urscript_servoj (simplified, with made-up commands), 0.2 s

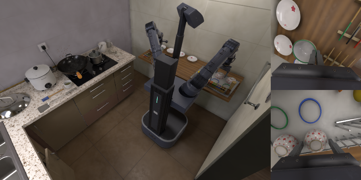R joints -4 43 -16 86 -12 50 8, 533 -266 785, 0 0 -100, 14 99 0, 88. L joints 46 26 17 94 -31 41 96, 458 480 820, 21 5 -98, -92 -33 -22, 4. Torso joints 421. Base. Camera -914 -439 1782, 49 50 -72, 69 -73 -3
right: servoj([-0.0745, 0.7538, -0.2736, 1.4973, -0.2041, 0.8732, 0.1467])
right: rq_move(50)
left: servoj([0.8063, 0.4515, 0.3049, 1.6432, -0.5375, 0.7240, 1.6672])
left: rq_move(247)
set_torso([0.421])
set_base([0.000, 0.000, 0.0000])

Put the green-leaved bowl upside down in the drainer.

right: servoj([-0.0716, 0.6885, -0.2521, 1.4782, -0.1813, 0.9518, 0.1218])
right: rq_move(37)
left: servoj([0.8904, 0.3854, 0.3992, 1.5940, -0.3507, 0.8537, 1.5111])
left: rq_move(254)
set_base([0.000, 0.000, -0.0001])
